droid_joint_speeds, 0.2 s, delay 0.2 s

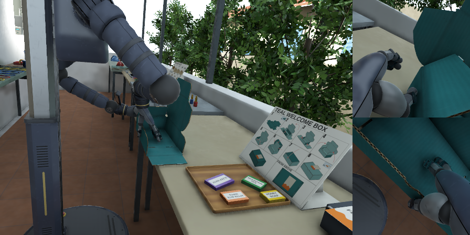R joints 43 29 -97 116 30 -83 88, 265 -50 834, -47 -6 -88, 88 9 -47, 78, tips 13 60 120, 23 143 97, 5 163 87, -19 146 96, -40 123 85. L joints -32 13 -12 98 -11 19 80, 368 113 863, 53 -78 -34, -85 -47 -25, 58, tips 15 -46 117, 12 -121 113, -2 -118 123, -15 -122 115, -32 -112 97. Torso joints 826. Base. Camera 36 -1048 1234, 37 89 -28, 93 -35 11

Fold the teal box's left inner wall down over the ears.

[0.00, 0.00, 0.00, 0.00, 0.00, 0.00, 0.00, 0.34, 0.000, 0.000, 0.000, 0.000, 0.000, 0.000, 0.000, 0.000, 0.000, 0.000, 0.000, 0.000, 0.000, 0.000, 0.000, 0.22, -0.21, 0.15, -0.62, 0.00, 1.12, -0.63, 0.34, 0.000, 0.000, 0.000, 0.000, 0.000, 0.000, 0.000, 0.000, 0.000, 0.000, 0.000, 0.000, 0.000, 0.000, 0.000, 0.002, 0.000, 0.000, 0.00]
